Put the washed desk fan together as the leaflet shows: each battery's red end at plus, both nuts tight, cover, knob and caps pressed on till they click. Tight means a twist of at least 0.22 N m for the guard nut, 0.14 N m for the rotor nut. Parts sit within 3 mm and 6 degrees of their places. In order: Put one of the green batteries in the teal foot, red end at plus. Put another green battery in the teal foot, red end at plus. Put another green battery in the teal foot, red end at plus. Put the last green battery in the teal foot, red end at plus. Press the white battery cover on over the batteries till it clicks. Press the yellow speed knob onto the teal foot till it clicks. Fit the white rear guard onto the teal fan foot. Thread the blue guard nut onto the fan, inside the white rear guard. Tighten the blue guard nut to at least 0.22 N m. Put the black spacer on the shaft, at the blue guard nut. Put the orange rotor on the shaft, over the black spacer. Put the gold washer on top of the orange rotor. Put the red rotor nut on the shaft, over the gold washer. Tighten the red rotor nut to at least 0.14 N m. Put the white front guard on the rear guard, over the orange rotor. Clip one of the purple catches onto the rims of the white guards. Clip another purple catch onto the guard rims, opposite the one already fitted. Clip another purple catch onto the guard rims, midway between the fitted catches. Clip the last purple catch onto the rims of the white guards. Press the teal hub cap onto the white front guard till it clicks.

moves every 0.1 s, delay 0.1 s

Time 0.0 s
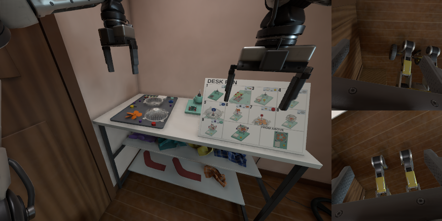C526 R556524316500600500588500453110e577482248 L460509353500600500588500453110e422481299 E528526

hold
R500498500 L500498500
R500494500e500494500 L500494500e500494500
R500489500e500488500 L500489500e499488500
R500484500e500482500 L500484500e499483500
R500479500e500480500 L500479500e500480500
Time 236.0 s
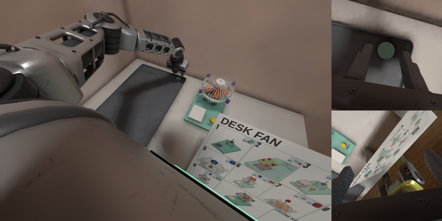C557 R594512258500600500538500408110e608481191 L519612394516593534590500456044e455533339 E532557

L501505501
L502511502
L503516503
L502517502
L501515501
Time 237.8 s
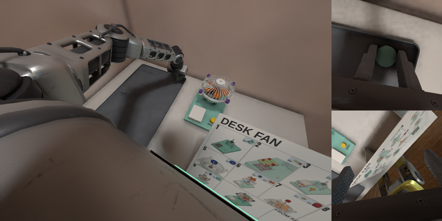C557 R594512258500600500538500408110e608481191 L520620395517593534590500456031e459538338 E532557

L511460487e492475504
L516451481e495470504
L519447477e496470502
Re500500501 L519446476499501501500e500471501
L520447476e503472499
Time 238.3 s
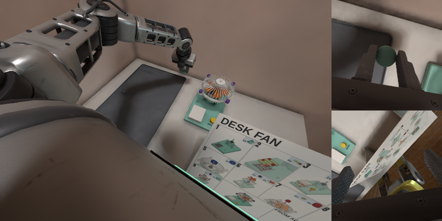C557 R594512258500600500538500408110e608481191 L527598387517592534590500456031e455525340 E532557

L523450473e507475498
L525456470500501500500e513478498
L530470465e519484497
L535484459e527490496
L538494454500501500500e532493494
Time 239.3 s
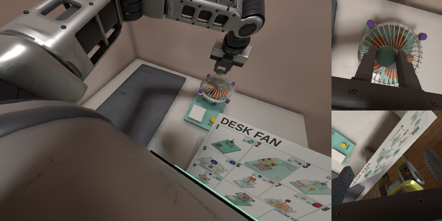C557 R594512258500600500538500408110e608481191 L560573348518593533588499453031e479511334 E532557

L503506497
L501504499
L500502500
hold
hold
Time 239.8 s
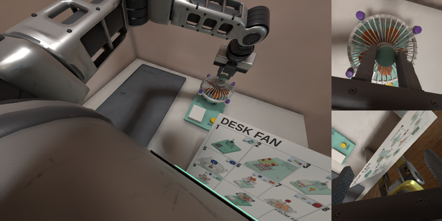C557 R594512258500600500538500408110e608481191 L561575347519593532588499453031e480512334 E532557

hold
L500502500
L500505500
L500508500501500500500
L501509499
L500507499
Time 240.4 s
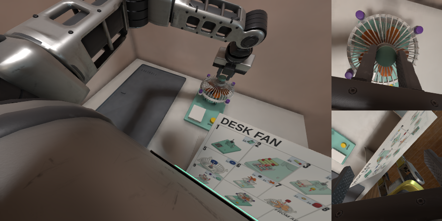C557 R594512258500600500538500408110e608481191 L561577347519593533588499453031e480513334 E532557

L500505500
hold
hold
hold
L500503500
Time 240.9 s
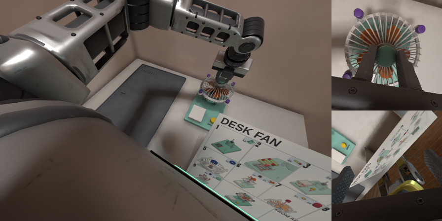C557 R594512258500600500538500408110e608481191 L561580346519592533588499453031e480514334 E532557

L500507500
L500508500
L500511500
hold
hold
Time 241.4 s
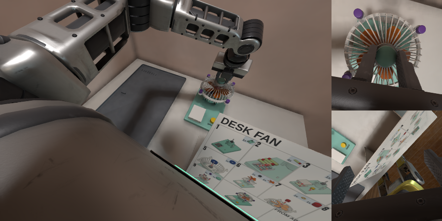C557 R594512258500600500538500408110e608481192 L561580347519592534588499453031e481515334 E532557

L500507500
L500503500
L500501500
L500499500
L500498500
hold
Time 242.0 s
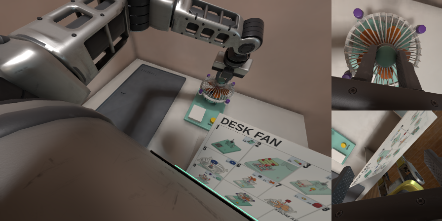C557 R594512258500600500538500408110e608481191 L561580346519592533588499453031e480515334 E532557

hold
L500498500500500500510
hold
hold
hold
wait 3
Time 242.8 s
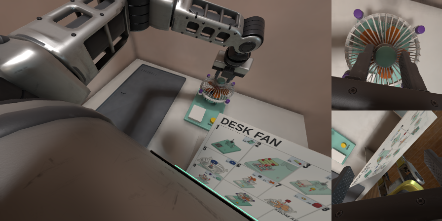C557 R594512258500600500538500408110e608481191 L561580346519592533588499453041e480515334 E532557

hold
L499498500
L497493500
L489487500498500501519e491489502
L476485499496500502500
L460488500494500504500
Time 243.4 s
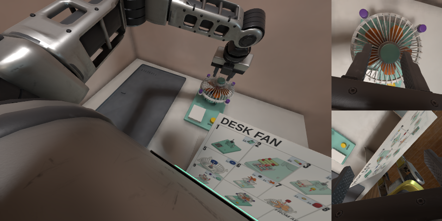C557 R594512258500600500538500408110e608481191 L557575346518593532588499453059e478512335 E532557

L446493500492500505500
L438496500491500505500
L435498500490500505500e444498504
L434499500490500506500e444497499
L433499499490500506500
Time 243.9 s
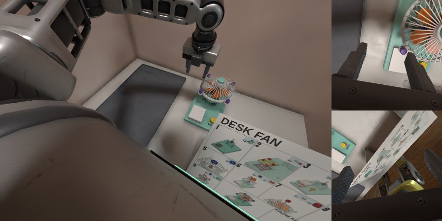C557 R594512258500600500538500408110e608481191 L524572346509598515588500453060e447509338 E532557

L436500499490500506500
L441500500491500506500
L453501500492500505500
L469502499495500503500
L483502499497500502500
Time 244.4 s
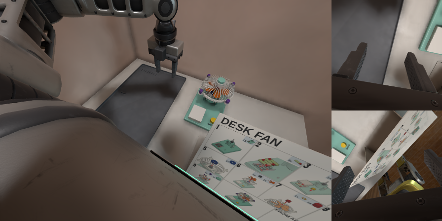C557 R594512258500600500538500408110e608481191 L497572346501600502588500453060e427512334 E532557

hold
L499501501
hold
hold
hold
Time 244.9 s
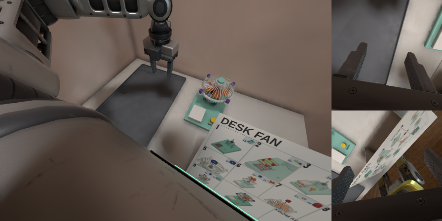C557 R594512258500600500538500408110e608481191 L495573346500600500588500452060e424513333 E532557

hold
hold
hold
hold
hold
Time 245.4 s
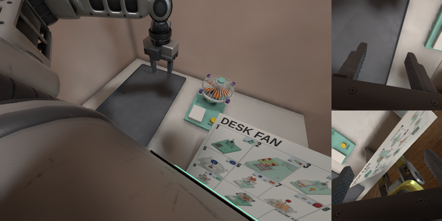C557 R594512258500600500538500408110e608481191 L495573346500600500588500452060e424513333 E532557

hold
hold
hold
hold
hold
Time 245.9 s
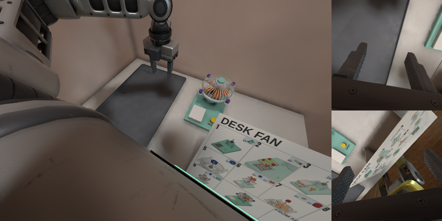C557 R594512258500600500538500408110e608481191 L495573346500600500588500452060e424513333 E532557

done
